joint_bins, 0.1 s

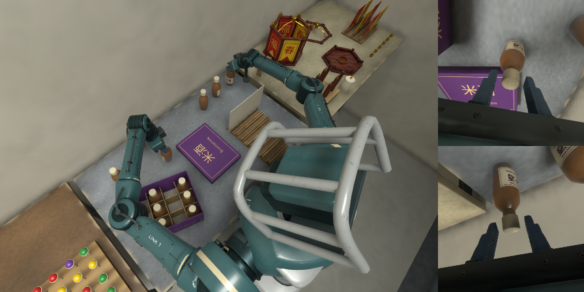R joints 75 51 -82 52 71 -43 22, 678 -512 126, 62 -16 -77, 25 97 0, 44. L joints 77 14 -76 62 86 -86 -59, 559 37 126, -6 -23 -97, 97 -26 0, 44. Torso joints 368. Base. Camera 89 227 1008, 31 -36 -88, -71 -71 4

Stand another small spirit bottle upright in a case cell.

128 128 128 128 128 128 128 8 128 128 128 128 128 128 127 8 128 128 128 128
